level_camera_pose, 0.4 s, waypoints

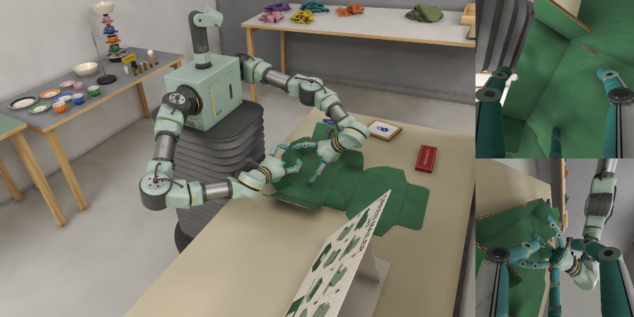R 117 745 1035, 60 17 78, 52 -82 -22, 57, tips 0 -35 146, 32 19 146, -32 19 146. L 204 832 1114, -59 73 36, 77 35 53, 142, tips 0 80 147, 71 -41 147, -75 -41 145. Base. Camera 878, -5 58 82, 100 8 0
R529686509560517578552418478057t500500500i500500500m500500500 L551708529441573536577535553142t500500500i500500500m500500500 B500500500

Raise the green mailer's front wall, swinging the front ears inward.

R539691502558518580564429471059t500497501i500500501m500500501 L551710529440571538576535554142t500502499i499500500m498504499
